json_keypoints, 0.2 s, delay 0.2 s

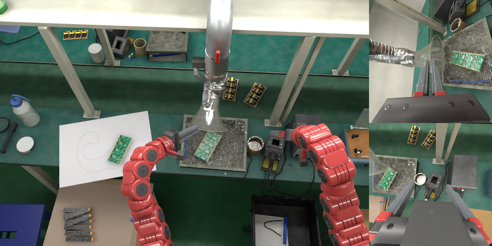R 730 -72 243, 49 12 -87, 3 -99 -12, 80. L 740 254 225, 66 -66 -37, -55 -9 -83, 5. Camera 161 217 1320, 48 6 -87, 8 -100 -3
{"right": {"points": [671.8, -86.9, 346.4, 728.5, -22.6, 248.7, 731.7, -121.8, 236.4]}, "left": {"points": [660.7, 332.6, 268.5, 732.7, 252.4, 214.3, 746.4, 254.6, 234.9]}}

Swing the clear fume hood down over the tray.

{"right": {"points": [672.0, -87.1, 346.0, 728.6, -22.7, 248.3, 731.8, -121.9, 236.0]}, "left": {"points": [677.3, 330.8, 257.0, 753.4, 250.8, 208.5, 765.4, 252.9, 230.3]}}
